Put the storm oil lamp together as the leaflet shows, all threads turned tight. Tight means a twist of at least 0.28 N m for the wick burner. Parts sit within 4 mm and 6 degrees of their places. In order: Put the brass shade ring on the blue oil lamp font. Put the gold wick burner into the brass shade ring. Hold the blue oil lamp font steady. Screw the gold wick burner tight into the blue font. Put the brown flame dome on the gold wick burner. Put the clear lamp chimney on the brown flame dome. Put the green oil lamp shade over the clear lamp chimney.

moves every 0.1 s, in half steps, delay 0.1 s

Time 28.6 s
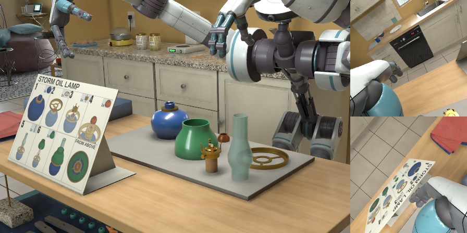C516 R420539622556559442443578525119t521486652i530630654m506630655e472521735 L537548573500600501556499583119t521541635i530343634m506347638e652550597

Lt500502496i500498497
Lt499501499
Rt500498500i500503499m500501500
Rt500490496i500512494m500507496
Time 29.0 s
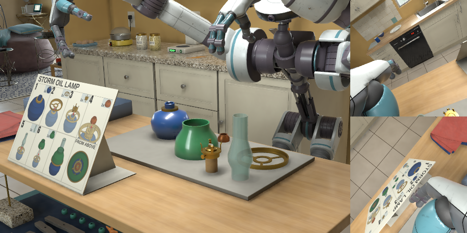C516 R420539622556559442443578525119t521486652i530630654m506630655e472521735 L537548573500600501556499583119t521544630i530340630m506340632e652550597

Rt499481490i500520488m500512492
Rt500475484i500524482m500523484
Rt501478482i500519482m500522482
Rt503487488i500511489m500514488
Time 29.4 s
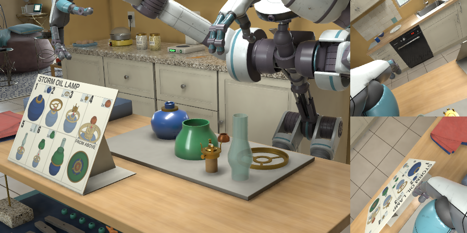C516 R420539622556559442443578525119t521461637i530654637m506652640e472521735 L537548573500600501556499583119t521545630i530340630m506340632e652550597

Rt499494493i500506493m500509491
Rt499498497m500504496
Rt499500499i500499500m500501500
R505504505498500502500t500504503i500495505m500496505 L503504503500498500500t500496503i500504504m500504504
